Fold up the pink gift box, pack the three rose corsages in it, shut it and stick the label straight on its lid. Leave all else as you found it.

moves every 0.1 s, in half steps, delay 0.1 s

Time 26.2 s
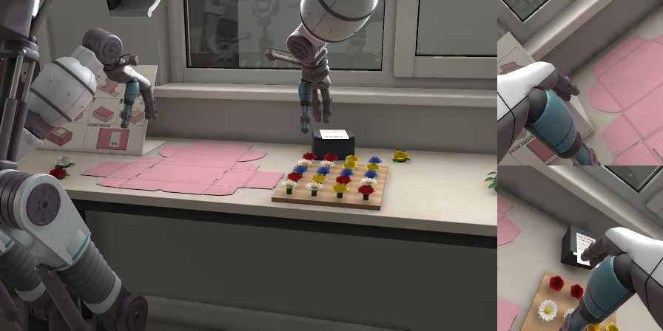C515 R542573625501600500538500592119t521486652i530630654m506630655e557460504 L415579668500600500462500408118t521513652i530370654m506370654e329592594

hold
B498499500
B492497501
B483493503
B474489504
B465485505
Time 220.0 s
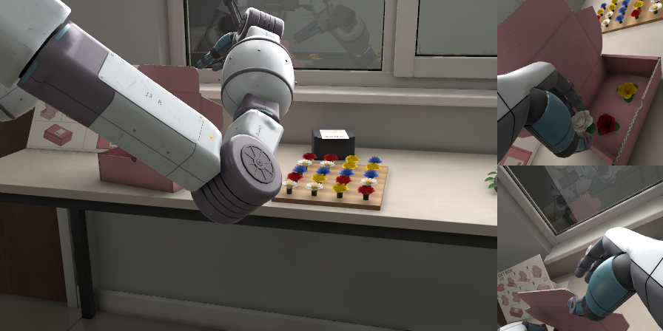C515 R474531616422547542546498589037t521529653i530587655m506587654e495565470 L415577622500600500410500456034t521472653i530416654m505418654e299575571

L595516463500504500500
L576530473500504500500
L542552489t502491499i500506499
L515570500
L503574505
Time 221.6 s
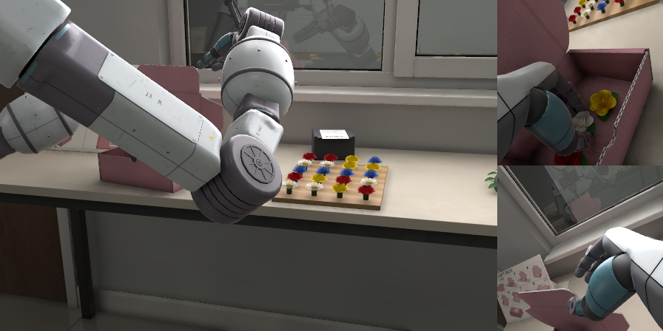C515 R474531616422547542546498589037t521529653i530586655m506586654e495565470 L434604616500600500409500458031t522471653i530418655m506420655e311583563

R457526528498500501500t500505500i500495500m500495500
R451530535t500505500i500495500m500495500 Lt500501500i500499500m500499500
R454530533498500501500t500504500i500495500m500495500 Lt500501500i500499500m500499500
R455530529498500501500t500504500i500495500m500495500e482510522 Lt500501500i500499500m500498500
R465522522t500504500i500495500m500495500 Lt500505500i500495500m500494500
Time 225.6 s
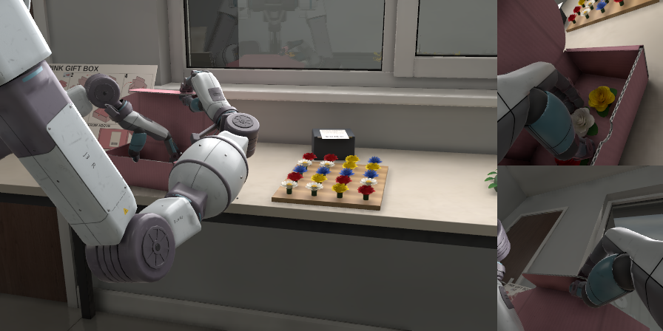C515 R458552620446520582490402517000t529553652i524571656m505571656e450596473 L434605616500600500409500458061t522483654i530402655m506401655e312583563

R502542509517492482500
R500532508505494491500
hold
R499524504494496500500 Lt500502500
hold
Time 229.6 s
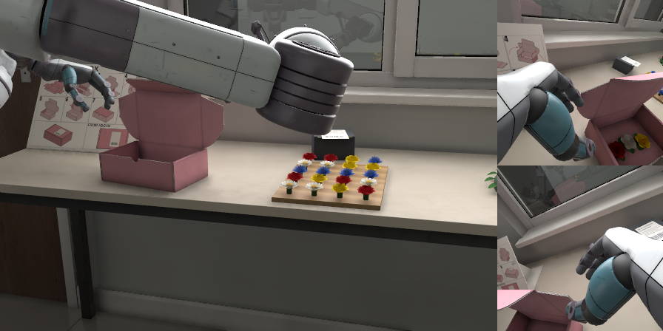C515 R492552610426557535546505589053t521522653i529594654m505595655e520525453 L390561646558572461443501418062t521484653i530401655m505401654e291581562

L488462567477480479500
L511472559481484485500
L537486541491490494500
L544494522499496498500
L527500507
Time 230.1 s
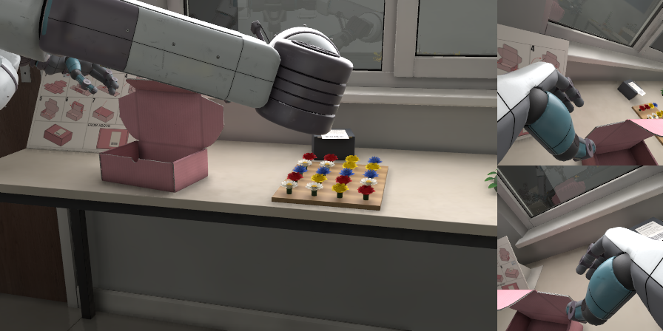C515 R492552610426557535546505589053t521522653i529594654m505595655e520525453 L394554661571557459454495412062t521484653i530401655m505401654e301577569

hold
L498500499
hold
hold
hold
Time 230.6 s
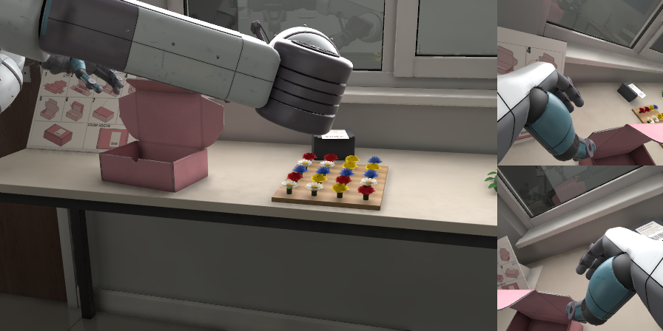C515 R492552610426557535546505589053t521522653i529594654m505595655e520525453 L395553661572557460454495411062t521484653i530401655m505401654e301577569

R502502499
hold
hold
hold
Re498510501
Re491526502
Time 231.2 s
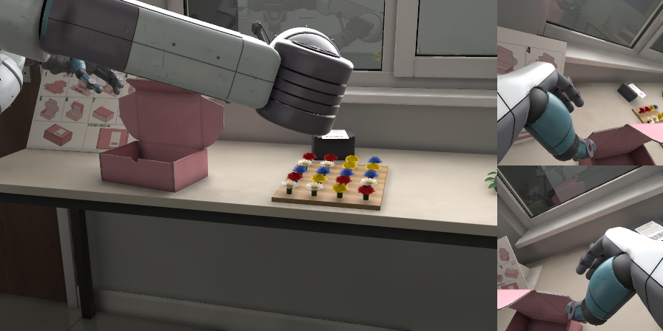C515 R493552610426557535546505589053t521522653i529594654m505595655e520526453 L395553661572557460454495411062t521484653i530401655m505401654e301577569

R498500499e482546504
Re478554504 L500500500
Re476558506
Re473558509
R499500502e470560511
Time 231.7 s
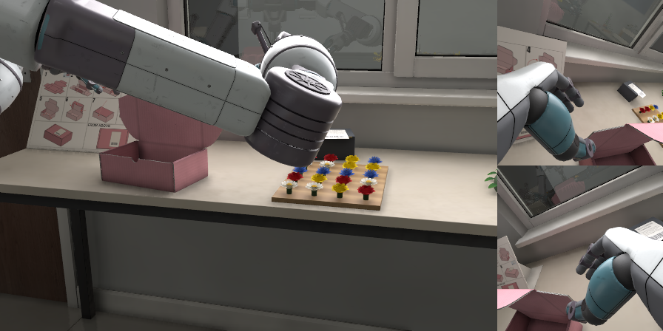C515 R493552610426557535546505589053t521522653i529594654m505595655e516536454 L395554661572557460454495411062t521484653i530401655m505401654e301577569

Re467560514
Re465560515
Re462558519
Re459560522
R500502500e468546518
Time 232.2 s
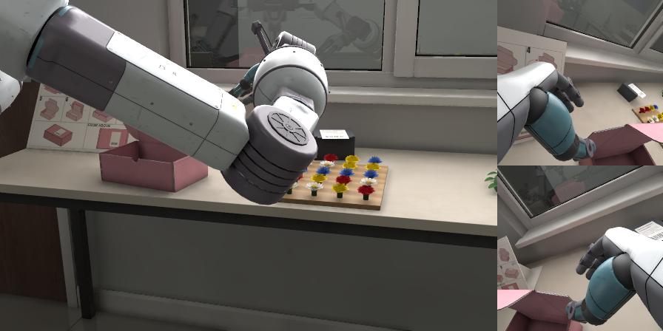C515 R493552610426557535546505589053t521521653i529594654m505595655e508551457 L395554661572557460454495411062t521484653i530401655m505401654e301577569

Re483522510
hold
hold
hold
hold
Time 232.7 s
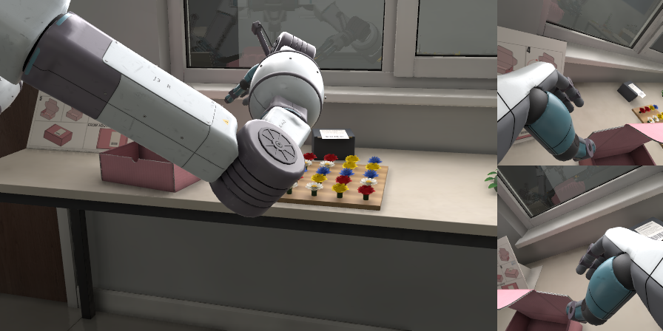C515 R493552610426557535546505589053t521522653i529594654m505595655e503557460 L395554661572557460454495411062t521484653i530401655m505401654e301577569

Rt500504500i500497500m500496500 L513510491502500499500t500496500i500504500m500503500
Rt500506500i500496500m500495500 L526520482504500499500t500495500i500505500m500505500e516522477
Ri500496500m500495500 L534530474505500497500t500495500i500505500
R498502499t500504500i500496500m500495500 L536528474507498496500t500496500i500506500m500505500
R486510505502500499500t500503500i500496500m500495500 L534530474507498496500t500496500i500506500m500505500
R470520511505500497500t500503500i500496500m500495500 L534528474505500495500t500496500i500506500m500505500
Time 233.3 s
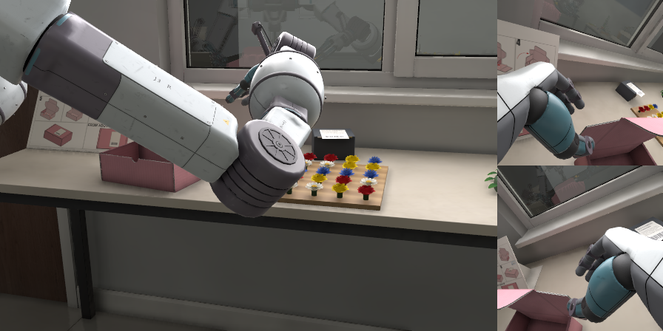C515 R493552610426557535546505589042t522527653i529590654m506589655e503557460 L401559656573558462454499411051t521479653i530407655m505406654e304582564

R461528514507500498500t500504500i501496500m500495500 L531528477505500497500t500496500i500506500m500505500
R459530514507500498500t500504500i501496500m500495500 L528526481505500497500t500496500i500506500m500505500
R459530514507500496500t500504500i500496500m500495500 L520516487t500496500i500506500m500505500
R461530514505500495500t500504500i500496500m500495500 Lt500495500i500506500m500505500
R463526515505498497500t500504500i500496500m500495500 Lt500495500i500506500m500505500
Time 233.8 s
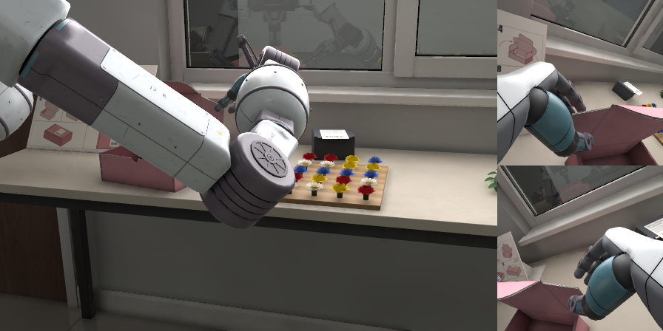C515 R483560614428557538546499589028t522533653i530583654m506581655e498564460 L409565651574557465455504411035t522472653i530418655m505415654e307587557

R466524512507498498500t500504500i500496500m500495500 Lt500495500i500506500m500505500
R478518506t500504500i500496500m500495500 Lt500495500i500506500m500505500
Rt499504500i500496500m500494500 Lt500495500i500506500m500505500
Rt499504500i500496500m500494500 Lt500495500i500507500m500505500
Rt500505500i500496500m500494500 Lt499495499i500507499m500505500
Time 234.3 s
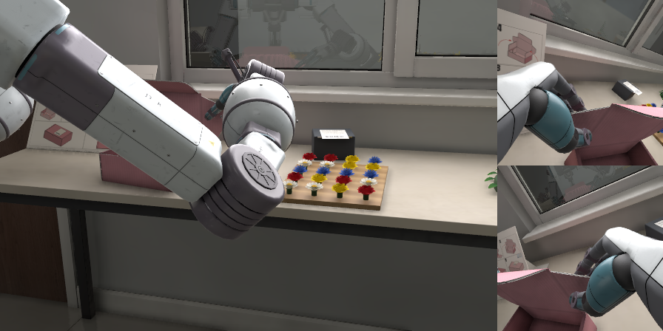C515 R477564616428557539545495589015t521539653i530577654m506572655e496567460 L409565651574557465455504411019t522465654i530427655m506423654e307587557

Rt500505500i500496500m500494500 Lt499494499i500507499m500505500
Rt500505500i500496500m500495499 Lt500495500i500506500m500505500
Rt500505500i500496500 Lm500505500
Rt500505500i500495500m500498500 Lt500496500i500502500m500505500
Rt500500499i500495500m500499500 Lt500495500m500505500
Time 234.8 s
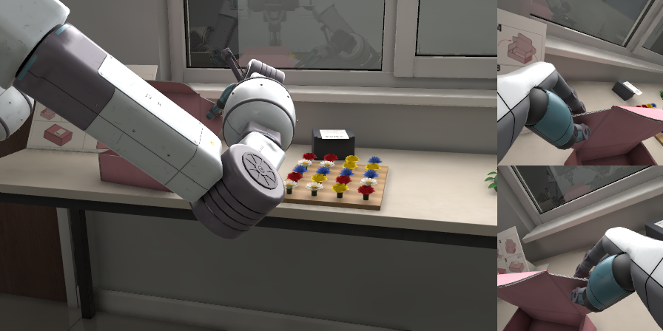C515 R477564616428557539545495589004t521545654i530571655m506566655e496567461 L409565651574557465455504411005t521458653i530435655m506430654e307587557

Rt500499500i500495500 Lt500495500m500504500
Rt500507498i500498499m500497498 Lt501491497i500509497m500502498
Rt502519494i499492496m501494497 Lt502482493i499517493m501504497
Rt503529489i499486493m501491495 Lt503474488i499522490m501507495
Rt503529488i499484492m501489495 Lt503474489
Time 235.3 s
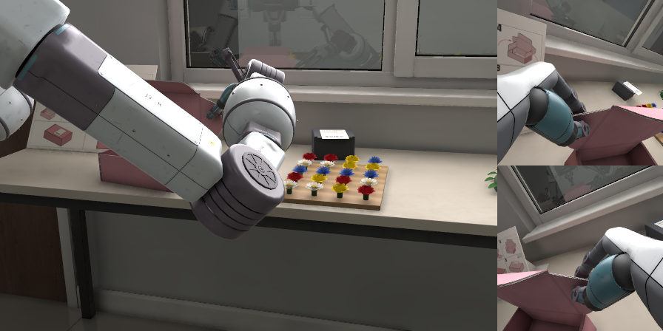C515 R477564616428557539545495589000t522547653i529566654m506566655e496567461 L409565651574557465455504411000t522454653i530436655m506435653e307587557

Li500522490m500507497
R501498498500504500500i500484493 L498500499502498501500t504474490m500506498
R498500493499516502500 L495500495500484500500
R493500488499528502500 L493502486500470500500
R490500483499536502500 L493502480498464499500
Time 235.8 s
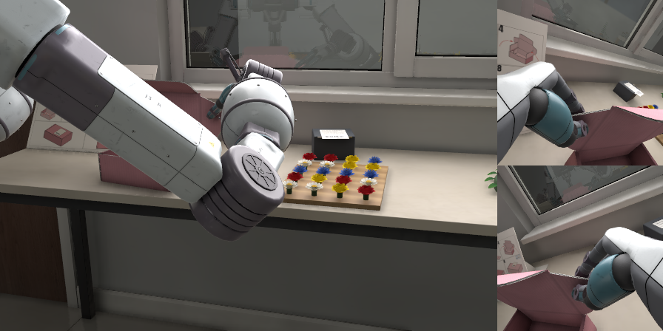C515 R477564616431557544551496586000t522548653i530566654m505566655e495569457 L408565651577557470461504408000t521454652i528437655m506436653e307590553

R486500482499538502500 L493502480499462498500
R485502486501538502500 L497502481499462498500
R484502490501538502500e438558492 L499502481501462498500e516530440
R482500489499538502500e429560502 L501502480498462499500e505524450
R480500490499538502500e420562512 L502504478498462499500e502520455
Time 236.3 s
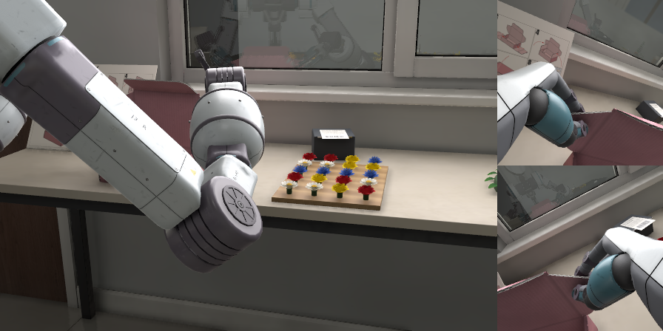C515 R475564613446556563574496567000t521548653i530565654m505566655e485578453 L407565647583556494490504401000t520454652i528437654m505435654e310597540

R477502492499540502500i499485493m501487493e412562518 L504504478499462498500e510518455
R479502494501540502500 L508504479499462498500e520518456
R478502496501538502500 L512504478499460498500e529516460
R476504498499538502500 L512504478498460499500e535514464
R475502500499538502500 L514504479498462499500e538510467
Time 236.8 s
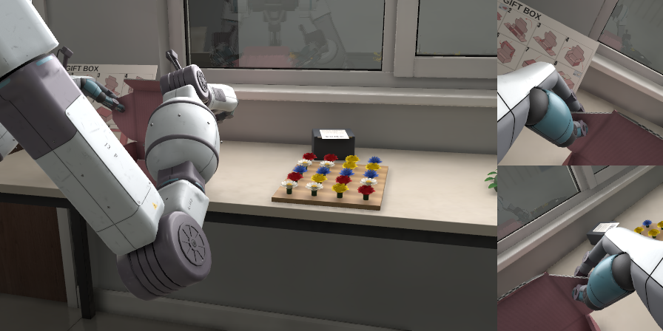C515 R472564610470555578592497539000t521549653i531565654m505566655e465592456 L407565644581555521524503403000t520453652i528437655m505434654e312602530

R475502502499538502500 L515504481498462499500e541506472
R475502502499538502500 L515504481499462498500e541504478
R475502502499536502500e435516543 L515502481499464498500e539502486
R481500503499524502500e468506529 L511502489500476500500e527500493
R491500504 L509502496500490500500e513500497
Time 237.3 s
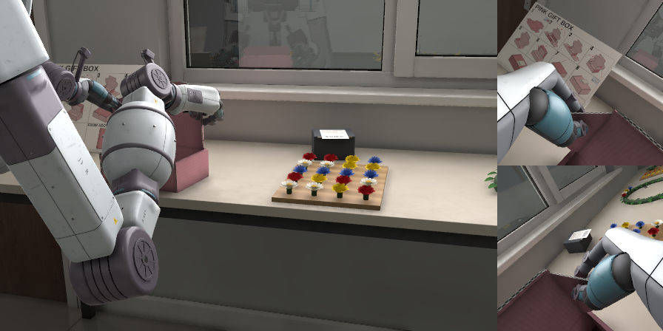C515 R468564610496555584600498506000t521548653i531566654m505565654e444600466 L408565640570555546554502416000t520453652i528437655m505434654e321603523

hold
hold
R477504502504504499500t503525490i498487494m502490495e501500498 L515504483503494497500t505478492i501519492e495502495
R456508501509510496500t503521492i498489495m502491496e503500495 L525508467507490496500t505482493i501517493m501506497e489504489
R447514498512510495500t502517494i499491496m502492497e506500487 L530514456510490494500t504485495i501515494m501505498e476504487
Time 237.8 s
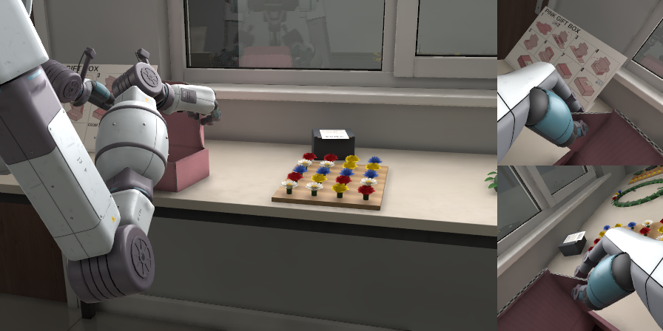C515 R467564610501554584600498500000t522548653i531566654m505565654e443600467 L409565639567554551559502419000t520453652i528436655m505434654e322603523

R447518498512504495500t501515495i500490497m501494498e496506482 L528518458512494493500t502487496i500514495m500502500e463504492
R452526493514500493500t500513496i500491497m500494498e485512465 L519526460515498492500t501487496i500514495m500499501e443504495
R456536488514496493500m500494498 L513534460515502492500t498490496m500498500e429502495
R463544482516494494500t499512496m500493497 L504542462515506492500t497492497i498519493m500500499e421500493
R470548482516492494500t499511496i499487496 L501548467515506492500t498490497i499519494m500502499e429502479
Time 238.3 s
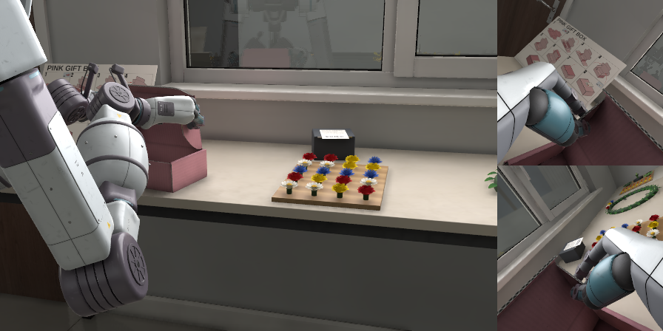C515 R458567605512541590599491491002t523549653i530574656m505569657e440603457 L412569629566541563566509425002t524454653i530427658m506434654e307604520

R473554485514492493500m501492496 L499552471515506492500t499490497m500502499
R477554486514494493500t500510497 L500554475517506492500
R480558489514494493500i500486496 L501556480516506494500t499491497i498520494
R485554488514492493500e496502451 L499554481514506493500
R497542487509492496500t501510497e516496457 L490542489509508496500
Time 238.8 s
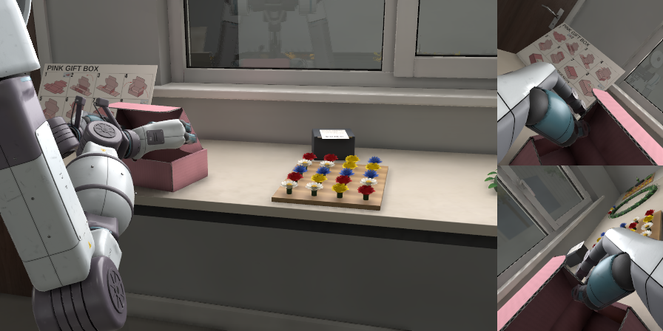C515 R454576600514527595598485490003t522549653i530576656m506569657e436605444 L409578623569527567566515426002t524454653i532426658m506436653e298606511

R510532486502492499500e526494464 L484532500504508499500
R510516492498492499500e523494477 L489516503i498519494
Rt502510497i499489496m500493497e513496489 L498510501499504502500i498516495
hold
hold
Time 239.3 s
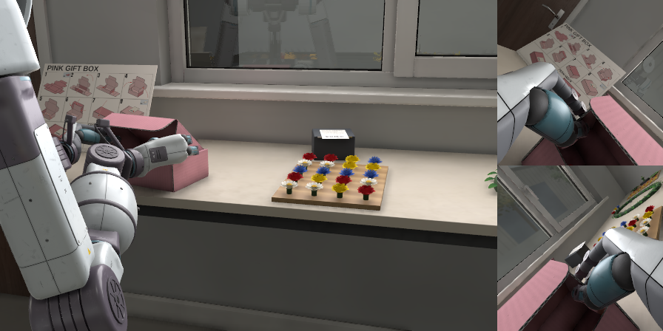C515 R455581597512521597598482492001t521549653i530573656m506568656e438604437 L406583622572521566564517425000t522454653i531430657m506436653e292605507

R498506501t502507498i500492498m500495498
Rt501502499i500497499m500498499
Rt500499500i500501500m501500500
Rm500501500
Rt500499500i500501500m500501500 Lt502491497
Rm500501500 L502504499
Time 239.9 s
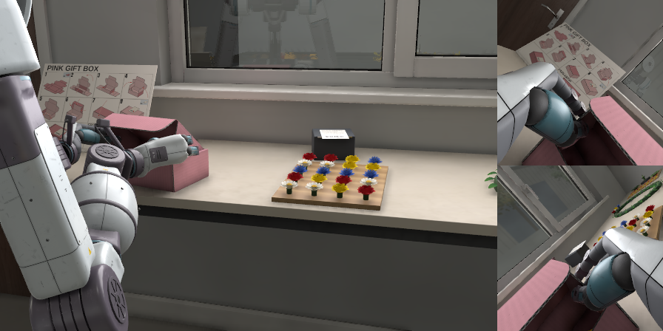C515 R455582597511522597598483493005t521547653i530575656m505569657e439604437 L406583622572522566564517425000t522454652i530430657m506436653e292605507

Rt500497500i500502500m500503500
Rt500493500i500505499m500509499
Rt500490500i500507498m501513497
Rt500488500i499510498m501512498
Rt500488500i499512498m500510499
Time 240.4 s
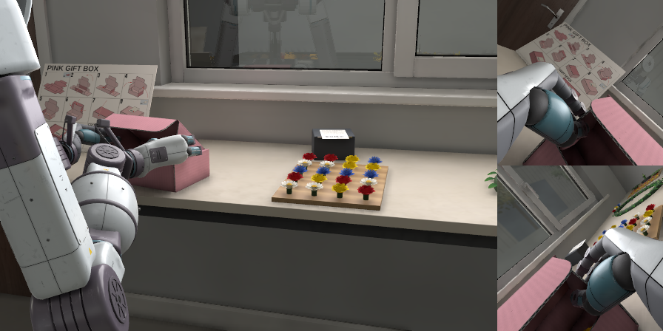C515 R455582597510523597598483493025t521537653i530583654m506582654e439604437 L406583622572522566564517425000t522454652i530431657m506436653e292605507

Rt500488500i500510500m500508500 Lt502490497i499512496
Rt500488500i500508501m500509500
Rt500488500i500508501m500510500
Rt500490500i500507500m500509500
Ri500504500
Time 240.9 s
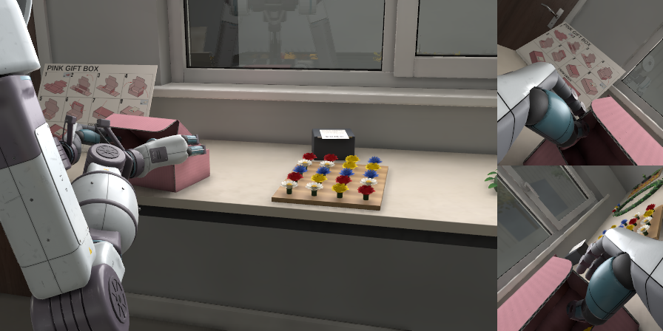C515 R455582597510523597598483494057t521519653i530598654m506596654e439604437 L406584622572522566564517425000t523454652i530431657m506436653e292605507

hold
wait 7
R499500498
R492496477500502500500
R483492454500504500500
R482490435500506500500e485500446
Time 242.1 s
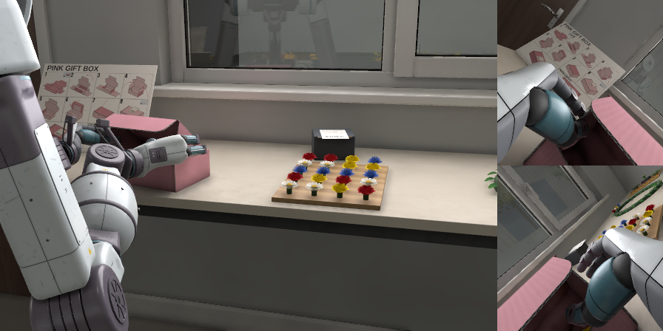C515 R454582594511523597598483493062t521517653i530599654m506599654e437604433 L406584622572522566564517425000t523454653i530431657m506436653e292605507

R487490426e499492434 Lt502490497i500510497m500502499
R505490421494492498500e537478415
R518488418488480499500e578458401
R525484428482474497500e611440410
R521480444476472496500
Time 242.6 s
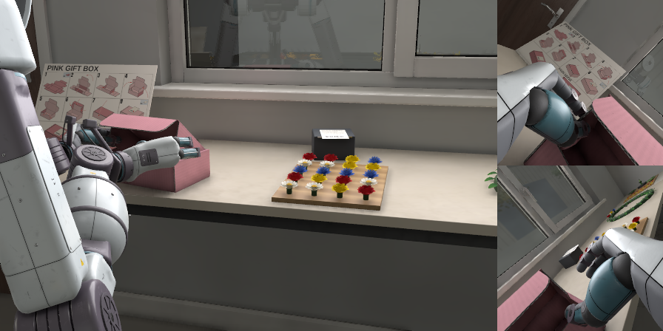C515 R453579574505528596598482500062t521517653i530599654m506599654e450597412 L406584622572522566564517425000t524454653i531431657m506436652e292605507

R512478464473472493500
R504476478471474492500
R498474491470476490500
R496474499468478487500
R493474504468478487500e591444545
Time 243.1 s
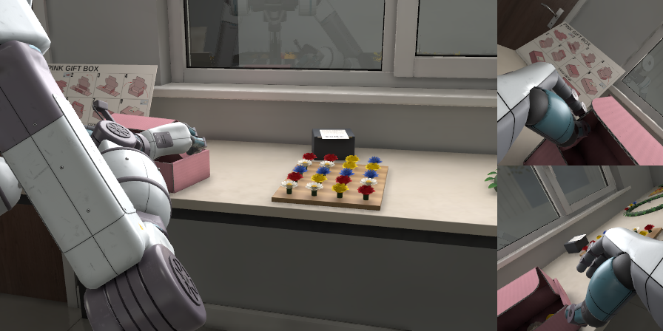C515 R455575567488548587595479524062t521517653i530599655m506599654e472583408 L406584622572522566564517425000t524454653i531432657m506437652e292605507

R490474508468478487500e586446552
R490474508468480487500e574448557
R492474508468480487500e565452561
R491474510468478487500
R491476510468478487500
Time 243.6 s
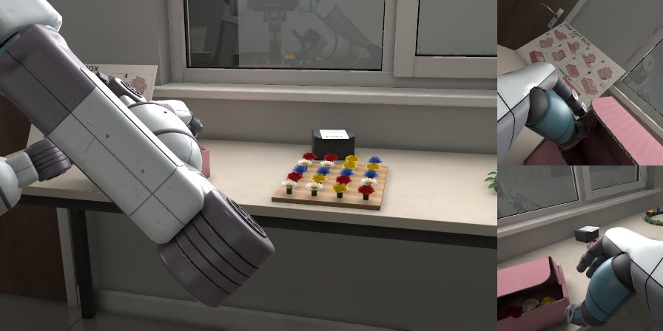C515 R452569567482572567586478547062t521517653i530599655m506599654e492570421 L406584622572522566564517425000t524454653i531432657m506437652e292605507

R489474510468480487500
R487474509468480487500
R487474509468478487500
R489476510468478487500
R489478510468480487500
